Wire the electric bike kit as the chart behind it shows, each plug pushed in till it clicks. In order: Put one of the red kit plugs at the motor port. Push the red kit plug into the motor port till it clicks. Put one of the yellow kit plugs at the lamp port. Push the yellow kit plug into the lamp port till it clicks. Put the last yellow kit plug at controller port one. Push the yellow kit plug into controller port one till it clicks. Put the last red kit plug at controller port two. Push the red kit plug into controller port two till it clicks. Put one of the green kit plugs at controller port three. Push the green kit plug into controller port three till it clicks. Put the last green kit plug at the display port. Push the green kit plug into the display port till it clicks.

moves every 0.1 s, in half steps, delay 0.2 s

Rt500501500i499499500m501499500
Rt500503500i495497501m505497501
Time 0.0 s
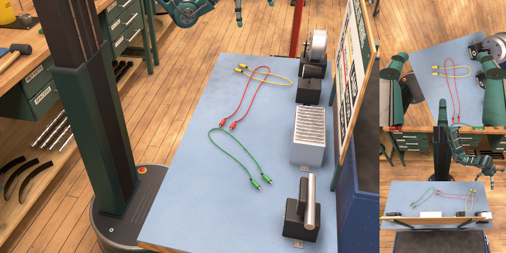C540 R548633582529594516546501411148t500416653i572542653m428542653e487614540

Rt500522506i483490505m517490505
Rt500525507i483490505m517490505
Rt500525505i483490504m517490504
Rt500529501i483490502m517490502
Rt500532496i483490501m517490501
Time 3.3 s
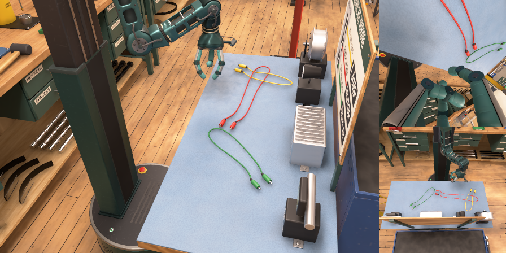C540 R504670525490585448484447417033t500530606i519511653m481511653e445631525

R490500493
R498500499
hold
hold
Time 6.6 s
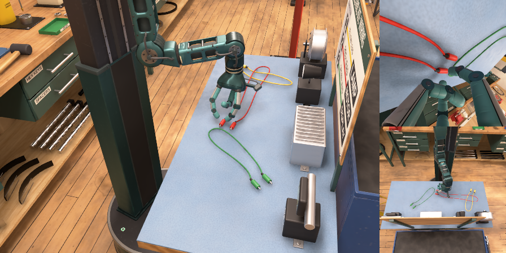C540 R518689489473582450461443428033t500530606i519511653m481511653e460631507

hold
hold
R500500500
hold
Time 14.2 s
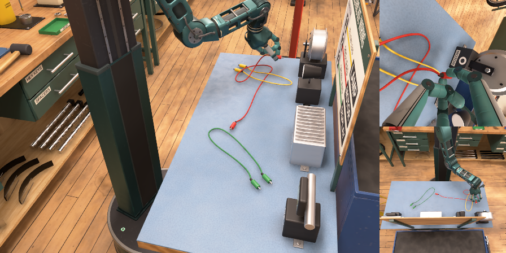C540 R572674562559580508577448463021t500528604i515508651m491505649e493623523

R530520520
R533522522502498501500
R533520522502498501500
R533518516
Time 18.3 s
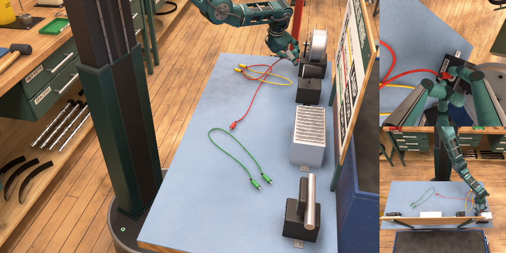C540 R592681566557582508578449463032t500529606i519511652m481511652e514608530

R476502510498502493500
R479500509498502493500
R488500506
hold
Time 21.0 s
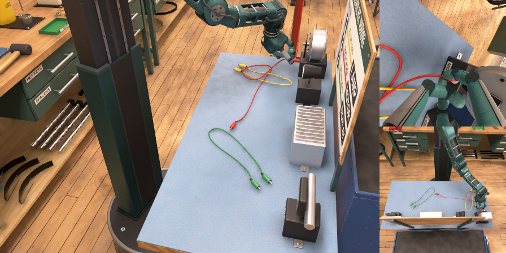C540 R589682568560580506576446463016t500529604i509505648m491505648e511610531

R506498499
hold
R507500498
hold
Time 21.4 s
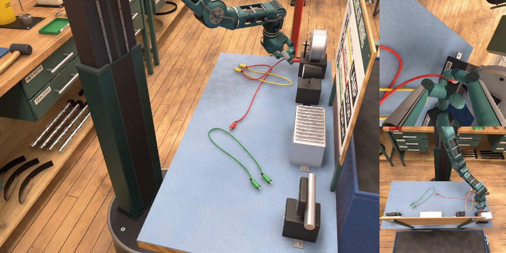C540 R589682568561579506575445462016t500529603i509505648m491505648e509612531

hold
Ri503502498m497502498
Rt500500499i507504499m493504499
Ri507504499m493504499
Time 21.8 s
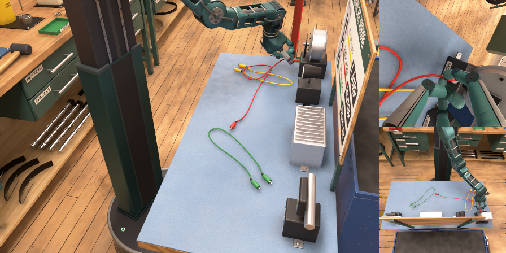C540 R589682568561579506575445463016t500528604i509505648m491505648e509612531

Ri507504499m493504499
Rt500500501i507504498m493504498
Ri506503502m494503502
Rt500501502i500500503m499500503
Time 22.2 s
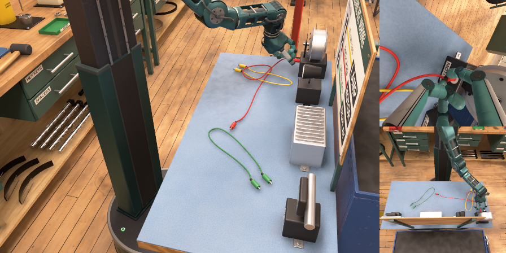C540 R590682568562579506574445462028t500528603i517510646m483510646e510612531

Rt500501502i496498502m504498502
Rt500501502i496498502m504498502
Rt500500502i499499503m502499503
Ri501501503m499500503
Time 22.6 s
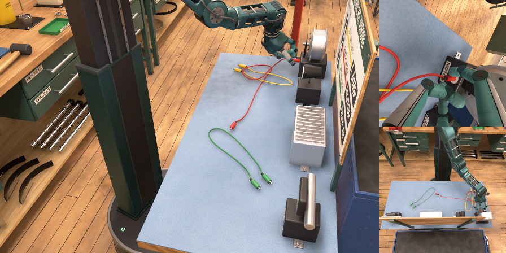C540 R590682568562579506574445462031t500529605i518510648m482510648e510612531

Ri501501502m499501502
R498496499
R492482497
R484466495500498500500
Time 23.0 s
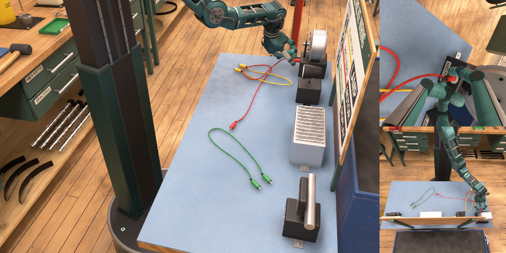C540 R590682568562579506574445462032t500529607i519511652m482511652e509612531

R472458494500486500500
R465456497497474500500
R463466500494464501500
R464476501494456501500
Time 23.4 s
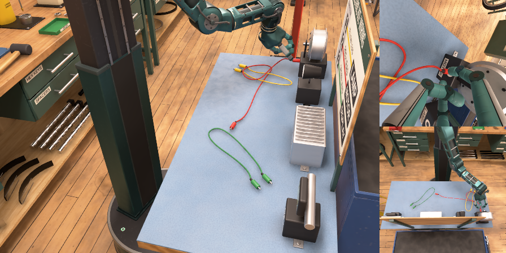C540 R585674567561579512578444470032t500529607i519511652m481511652e503617527

R468486499494452501500
R471490499496452499500
R471498496496452499500
R471502496496452499500
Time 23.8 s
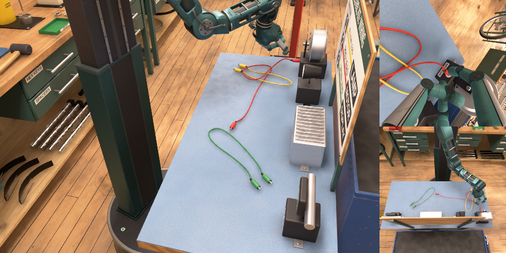C540 R577670568554579529583444500032t500529607i519511652m481511652e500619525

R474502496496454499500
R476504495494454498500
R476506495494452498500
R476506495495452496500
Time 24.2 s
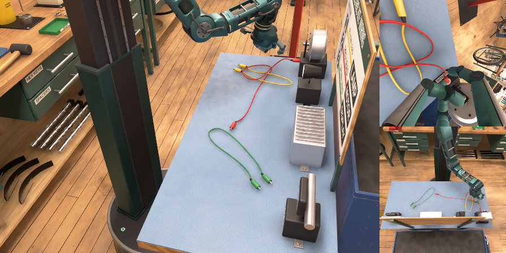C540 R571670567542580543576443531032t500529607i519511652m481511652e499620523

R478504496497452498500
R480504497497452498500
R480502497495452496500
R480504497496454495500
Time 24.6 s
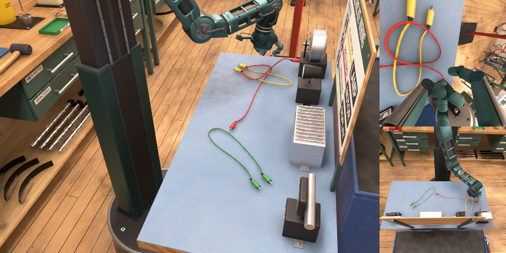C540 R565671566524581554556443560032t500529607i519511652m481511652e500620522

R478502499498454496500
R478504499498452496500
R481502499498452496500
R481502499498452496500
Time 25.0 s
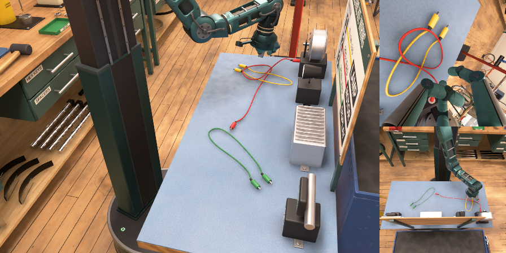C540 R561672566509581558533443575032t500529607i519511652m481511652e500620522

R480502500499452494500
R479504502499452494500
R478504503499452494500
R479504502501454496500
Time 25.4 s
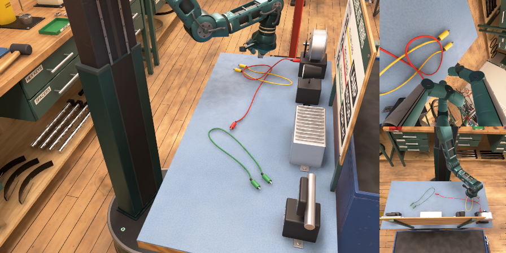C540 R556673566491581557503443582032t500529607i519511652m481511652e500620523

R477506501501454496500
R476506502502452494500
R475506504502452494500
R472508504502454497500
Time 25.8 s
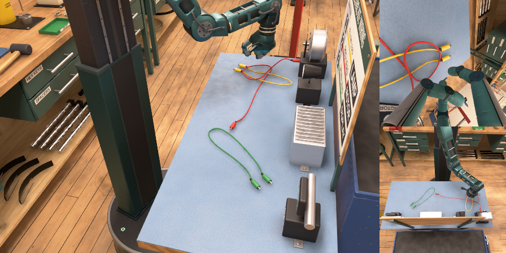C540 R550674566474582552472443577032t500529607i519511652m481511652e500620524

R471510506502456497500
R471512506502458497500
R472510504502464497500
R476510502502472497500
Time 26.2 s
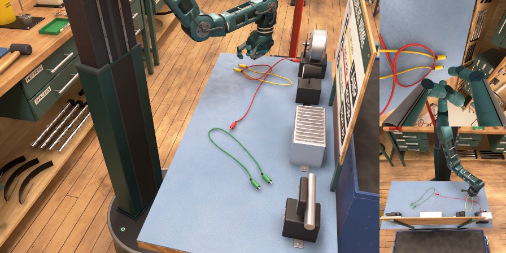C540 R544676567461582542447443562032t500529607i519511652m481511652e498620525

R482508501502480497500
R486506502501486498500
R492504501500492500500
hold
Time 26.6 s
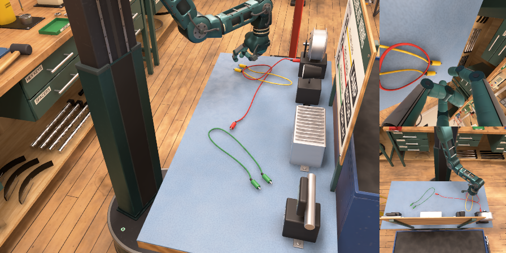C540 R540678568456582536436443551032t500529607i519511652m481511652e495622526

hold
hold
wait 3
R500514503500498500500
R504528505500494500500
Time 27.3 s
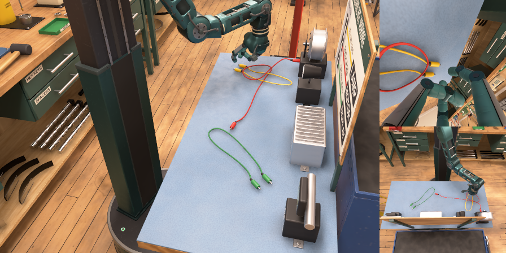C540 R539678568455582535435443551032t500529607i519511652m481511652e495622526

R506542509500490500500
R507548510500490500500
R504546508
R500536503501498498500
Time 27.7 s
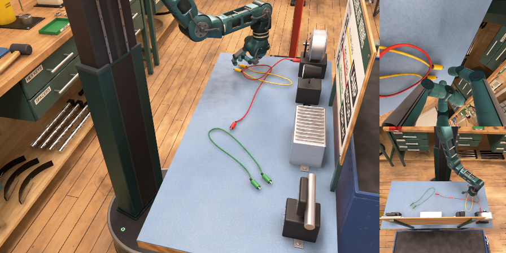C540 R540685569453582533433443547032t500529607i519511652m481511652e498620528

R500522500
R500512497
hold
R500502500
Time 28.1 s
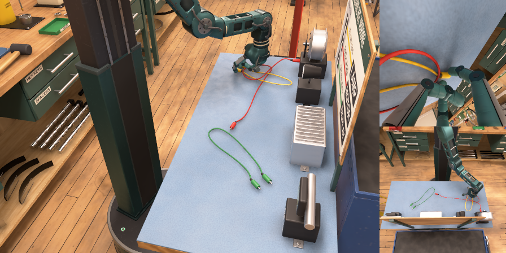C540 R540692570452582532432442546032t500529607i519511652m481511652e499619528

hold
hold
hold
hold
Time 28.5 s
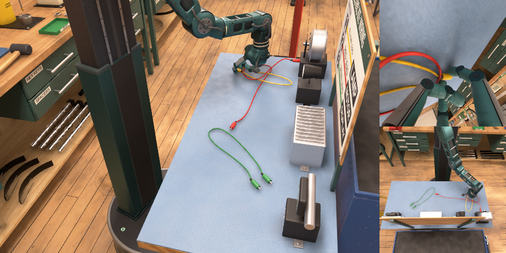C540 R540692570453582533432443546032t500529607i519511652m481511652e499619528

Ri489494497m510494497
Ri485492492m515492492
Ri485492492m515492492
Ri486492491m514492491
Ri486492491m514492491
